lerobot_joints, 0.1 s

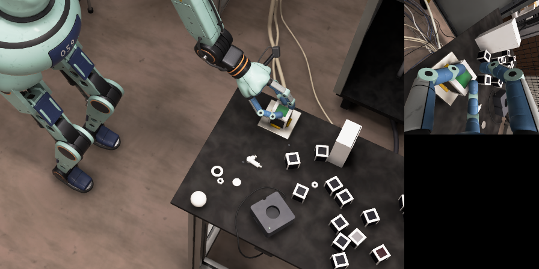R joints -9 50 102 12 -35 55, 665 86 83, 82 2 -57, 29 -87 39, 29, tips 0 -20 145, 20 12 147, -18 14 146. Torso joints 281. Base. Camera 836 -766 1594, -19 40 -90, 89 46 2
{"j1.pos": -9.3, "j2.pos": 49.9, "j3.pos": 102.4, "j4.pos": 12.3, "j5.pos": -35.5, "j6.pos": 55.0, "grip.pos": 20, "thumb_x.pos": 0.0, "thumb_y.pos": -20.5, "thumb_z.pos": 145.0, "index_x.pos": 19.9, "index_y.pos": 11.7, "index_z.pos": 146.8, "middle_x.pos": -18.2, "middle_y.pos": 14.4, "middle_z.pos": 146.0, "t1.pos": 280.9, "forward.pos": 0.0, "left.pos": 0.0, "turn_left.pos": 0.0}

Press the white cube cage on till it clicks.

{"j1.pos": -9.2, "j2.pos": 49.6, "j3.pos": 102.5, "j4.pos": 12.5, "j5.pos": -35.1, "j6.pos": 54.7, "grip.pos": 23, "thumb_x.pos": 0.0, "thumb_y.pos": -25.3, "thumb_z.pos": 147.4, "index_x.pos": 20.3, "index_y.pos": 11.7, "index_z.pos": 146.9, "middle_x.pos": -22.4, "middle_y.pos": 10.3, "middle_z.pos": 147.1, "t1.pos": 280.3, "forward.pos": 0.0, "left.pos": 0.1, "turn_left.pos": 0.0}
